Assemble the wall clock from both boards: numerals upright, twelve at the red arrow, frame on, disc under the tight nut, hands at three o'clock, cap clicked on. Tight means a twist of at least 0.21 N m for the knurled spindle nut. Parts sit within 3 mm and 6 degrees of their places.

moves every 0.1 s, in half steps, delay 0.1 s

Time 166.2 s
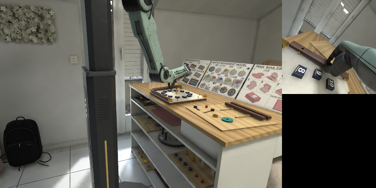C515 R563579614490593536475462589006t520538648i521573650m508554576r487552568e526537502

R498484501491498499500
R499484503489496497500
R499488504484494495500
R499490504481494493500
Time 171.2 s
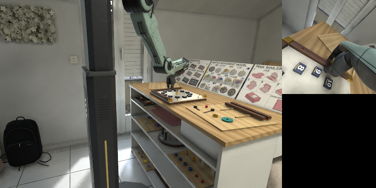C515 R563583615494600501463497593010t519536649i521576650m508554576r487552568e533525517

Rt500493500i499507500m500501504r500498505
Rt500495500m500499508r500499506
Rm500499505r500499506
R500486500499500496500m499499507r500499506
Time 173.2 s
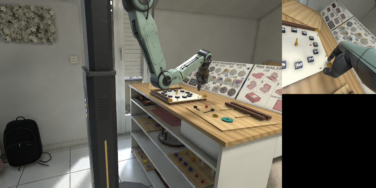C515 R609568546499600501548500588017t519531649i520582650m508552590r487548580e528542481

R572508395497538499500
R570506396497538499500
R570506396497538499500
R570506398497538499500
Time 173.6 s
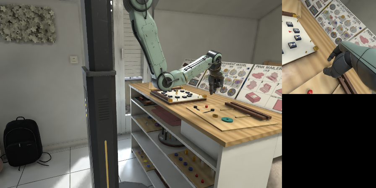C515 R625570523499600501571500570017t519531649i520582650m508552590r487548580e530542475

R572508395497538499500
R572506395499540498500
R570508396499538498500
R570510398497538499500
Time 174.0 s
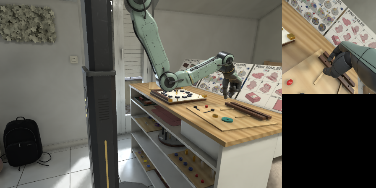C515 R640571501500600501588500547017t519531649i520582650m508552590r487548580e535541470

R568516403497536499500
R553522422497528499500
R536526447497520499500
R519522473
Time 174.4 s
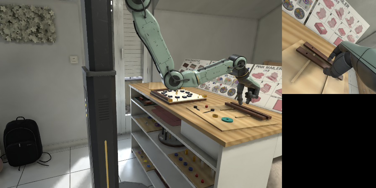C515 R651576484499600500596501527017t519531649i520582650m508552590r487548580e541538467

R508514491499504498500
R502508499
R498506501
hold
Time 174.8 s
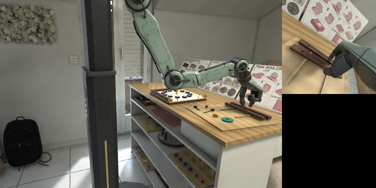C515 R652578483500600500597500525017t519531649i520582650m508552590r487548580e540538466

hold
R500502500
R501514502500496500500
R503528501500494500500
R502532499
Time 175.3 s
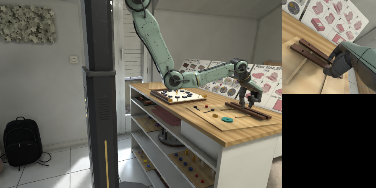C515 R652580483500600500596500527017t519531649i520582650m508552590r487548580e540538466

R500526500t500504500i500498500
R503516501t500507500i500495500
R505506503i500495500
R505502503t500506500i500495500
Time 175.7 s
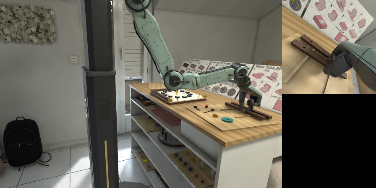C515 R653585483500600500596500528010t520536649i521578650m508552590r487548580e540538466

Ri501495500
Rt500504499i500496499m500500499
Rt501511496i502490497m500500497r500500497
Rt501516494i502486495m500499496r500500496
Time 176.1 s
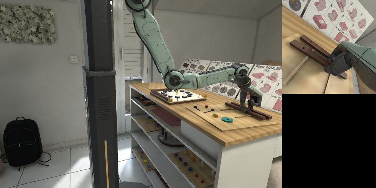C515 R653585483500600500596500528006t520538649i521575650m508552589r487548579e540538466

Rt501514496i502487496m500500496
R500496500t501516495i502485495m500500496r500500496
R500478500t502517494i503483494m500500496
R497456503500498500500t502519494i503482494m500500496r500500497
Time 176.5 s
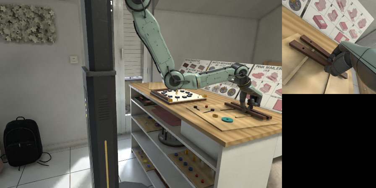C515 R653583483500600500596500528005t519539648i521575650m508552583r487548574e541538466

R486446515500488500500m500500496r500501497
R468448531500476500500m500500496r500501497
R446458555498460501500m500500496r500501497
R427470574499444503500
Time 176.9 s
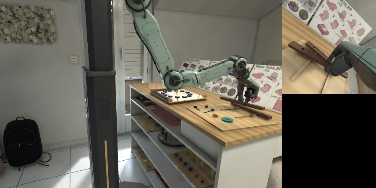C515 R646572490501600499590500545005t519539648i521574650m508552578r487549570e539539467

R415484584501436502500m500501498r500501498
R413494589501434502500
R413500589501434502500
R415502588501434504500t503518494m500501499r500501499
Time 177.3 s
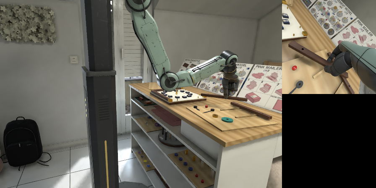C515 R628570509501600499558500581005t519539648i521574650m508553576r487550568e533541470

R415502588501432504500
R413502589503432503500
R410502587501434504500
R412504587501434504500
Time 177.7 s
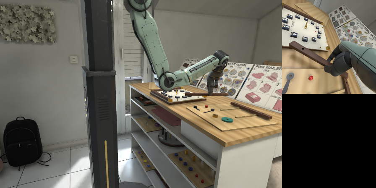C515 R609570528501600499512501599006t520539648i521574650m508554575r487551567e532541475

R416508586501436504500
R424514579501442504500
R443518558501456504500
R463518537501472502500
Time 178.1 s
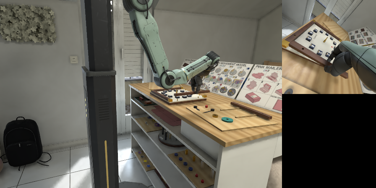C515 R593573544501600499470501595006t520539648i521574650m508554575r487551567e533540482

R482514516503486501500
R495510504
hold
R500504500
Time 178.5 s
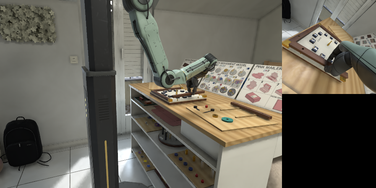C515 R591575546500600500464500593006t520539648i521574650m508554575r487551567e532540483

hold
hold
hold
R497504497503502501500
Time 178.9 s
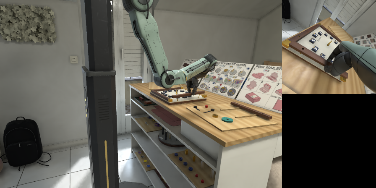C515 R591576546500600500464500593006t520539648i521574650m508554575r487551567e532540483

R496508495506502500500
R499510496504502501500
R499508498
R500508500
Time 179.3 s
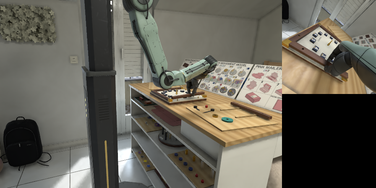C515 R590577546499600503466497594006t520539648i521574650m508554575r487551567e531541481

R498510501
R498508501
R500504500
R500502500
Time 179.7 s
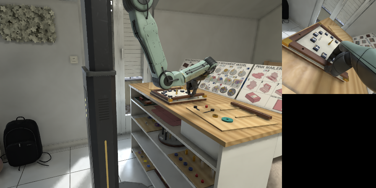C515 R590579546499600503465497594006t520539648i521574650m508554575r487551567e530541481

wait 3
R499500498
R499502498
R502504499t504518494
R502506499499500503500
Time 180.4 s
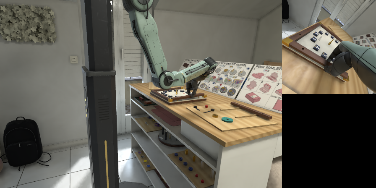C515 R590580546499600503465497594006t520539648i521574650m508554575r487551567e530541481

R500508500
R501510502499500504500t502514496i502486496
R503512501497500505500t501505499i501495499
R502518499497500505500t500499500i500501500
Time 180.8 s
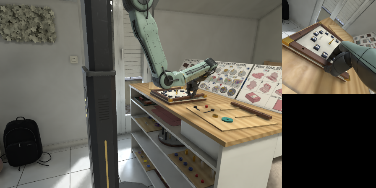C515 R590581546497600502465497594006t520539648i521575650m508554575r487551567e532541481

hold
R500508500t500499500i500501500
hold
Rt500497500i500503500
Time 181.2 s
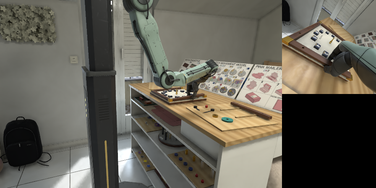C515 R590583546495600501465497594009t520537648i521577650m508554575r487551567e532541482

Rt500492500i499507500m500499504r500499503
Rt499493500m500499507r500498507
Rm500500507r500497508
Ri499503500m500500507r500499507
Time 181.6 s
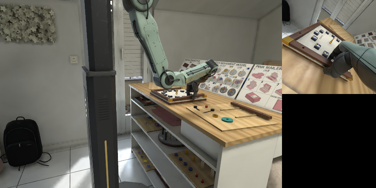C515 R590583546495600501465497594018t520530649i520583650m508553581r487549573e532541482

R497494503499498496500m500500503r500500505
R495486506498494492500t500501500i499500500m500499506r500500504
R495486504498494492500t500505500i500495500
Rt500508500i501491500
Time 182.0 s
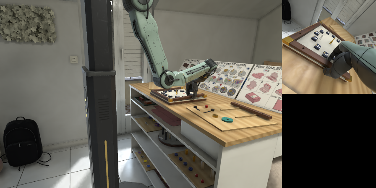C515 R590581546499600500463500593019t520530648i520585650m508552588r487548579e531541482

R500500500t500509500i501489500
Rt500503500i501494500
Rt500499500
Rt500504498i501494498m500500499r500500499
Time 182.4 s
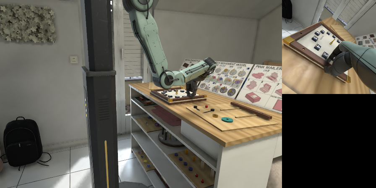C515 R590581546500600500462500593007t520537649i521575650m508552590r487548580e531541482

Rt501512496i502488496m500500496r500500496
Rt502518495i503483494
Rt501515496i502485495m500500496r500500496
Rt500508498i501492497m500500496r500500497
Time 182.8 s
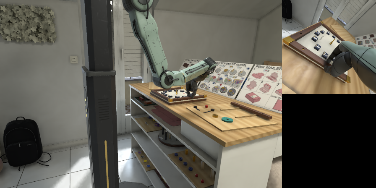C515 R590580546500600500462500593000t520545646i522567648m508552586r487548576e531541482

R498508501t500504499i500495499m500500496r500500497
Rt501505498i501494498m500500496r500500497
R500510500t501507498i501493498m500500496r500501497
R501512496i501493497r500501497
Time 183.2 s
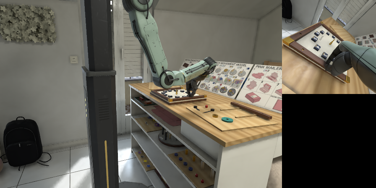C515 R590580546500600500462500593000t520545646i522566648m508552581r487549572e531541482

R501512496m500501497
R499514498i501493498r500501498
R500516500t501506498i501493498m500501498r500501498
Rm500501498
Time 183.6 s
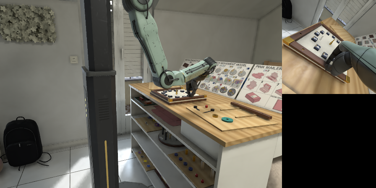C515 R590580546500600500462500593000t520545646i522567648m509553577r487550569e531541482

R499518498t500503499i500497499m500500501r500500501
R499520498t500495501i499506501m499501504r500499506
Rt499487502i498514502m500499507r500499506
Rt499484502i497516502m500499510r500499507
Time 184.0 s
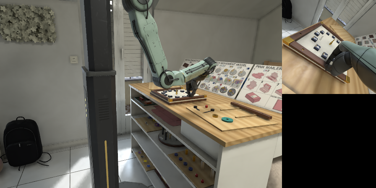C515 R590580546500600500462500593000t520545646i522567647m508554579r487550572e531541482

Rt499482503i497518503m500499508r500499506
Rt499480504i499506501m500499505r500499505
Rt499478504i500501500m500500502
Rt499477504
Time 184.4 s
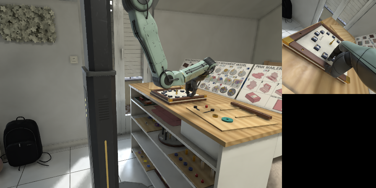C515 R590581547500600500462500593008t520541646i520584650m508552589r487548579e531541482

Rt499476504i500499500
R502496499t500499500
R500480500t501508499
R500474500t501510499
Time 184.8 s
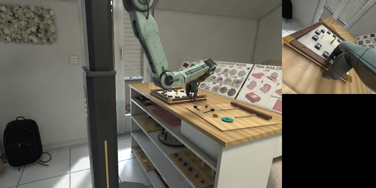C515 R590582546500600500462500593028t519521649i520583650m508552589r487548580e531541482

R500472500
R500480500t500503500
hold
hold
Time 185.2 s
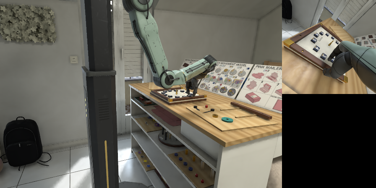C515 R590577546500600500463500593020t520529649i520583650m508552589r487548580e532540482

hold
R500482500
R504464499500502500500t499501500i500498500
R515464489500510500500t500502499i501496499
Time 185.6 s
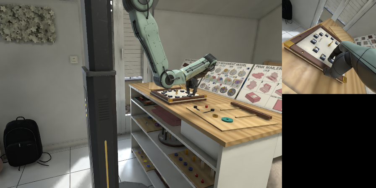C515 R590573546500600500463500593019t520529649i520583650m508552589r487548580e533540483

R529476474500520500500t500506499i501492499m500500498r500501497
R553490456500536500500t500501500i500499500m499500500r500501500
R575500438500548500500t500503500i500497500m499500500r500500499
R584504429500556500500t499498501i499503501m500500502r500499501
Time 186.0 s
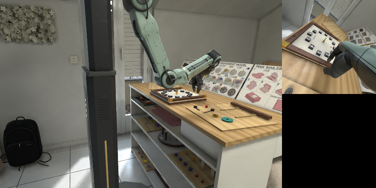C515 R601570537499600500487500599014t520533648i521578650m508552589r487549579e534540479

R588504426499558498500t500498500m500500501
R588502426499560498500r500500501
R588502426497560499500t500499500
R590504427497560499500i500501499
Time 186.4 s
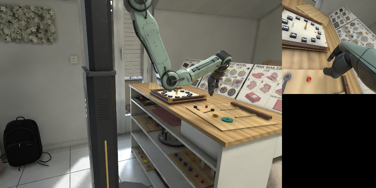C515 R620570521499600500532500595016t519531648i520581651m508552589r487548580e536540473

R590504427499560498500
R590502425499560496500
R590502425497560497500
R590502427497560497500
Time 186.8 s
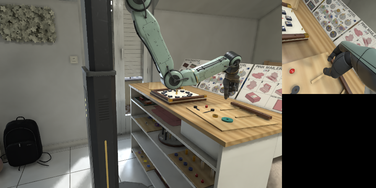C515 R640571504499600500570501571017t519531649i520581650m508553590r487548580e541538470

R588504428499560496500
R584510429499558498500
R578516435499552498500
R555522455497536497500
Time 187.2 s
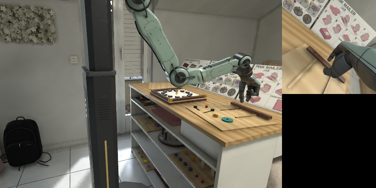C515 R658573489498600501594501535017t519531649i520581650m508553590r487548580e549534468

R532524475497522497500
R513518489
R503512497
R500508500499502498500
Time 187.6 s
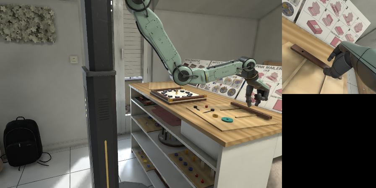C515 R663577485499600500597501526017t519531649i520581650m508553590r487548580e550533468

hold
hold
hold
R501516502
R501530502
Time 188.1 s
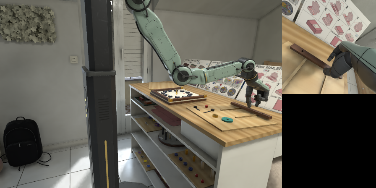C515 R663578486500600500597500525017t519531649i520581650m508553590r487548580e550533468

R501534502
R501528502t500502500
R503516501t500505500i500496500
R505504503t500505500i501493500
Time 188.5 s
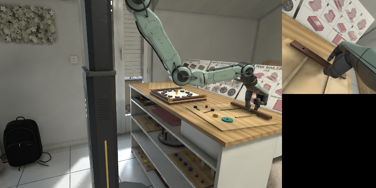C515 R663585486500600500597500525016t520532649i520581650m508553590r487548580e550533468

R504500501t500504500i501491500
Rt500504500i500496500
R500500500t500501500i500501500
Rt501506498i501495498m500500499r500500499
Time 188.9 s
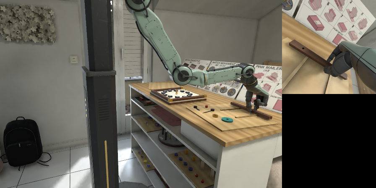C515 R664585486500600500597500525009t520536649i521575650m508552590r487548580e550533468

Rt501513496i502487496m500500496r500500496
Rt502518494i503482494
R500496500m500500496r500500496
R500478500m500500496r500500497
